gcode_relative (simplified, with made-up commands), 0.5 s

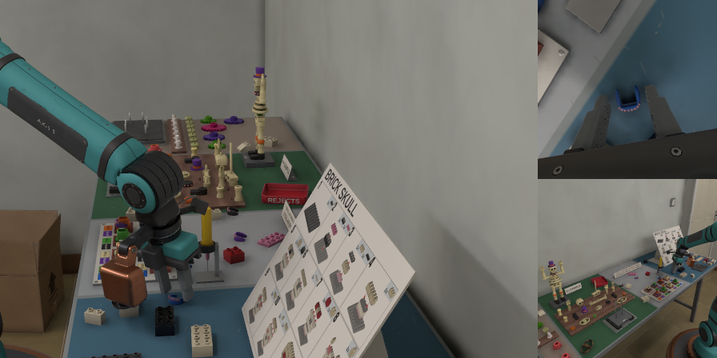R 518 -189 25, 14 19 -97, 80 -60 0, 40. Base. Camera 590 -1406 641, 7 94 -32, 100 -7 0

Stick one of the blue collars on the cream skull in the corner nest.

G91 G1 X0.2 Y1.0 Z-5.0 A-0.2 B0.0 C0.0 S40.2
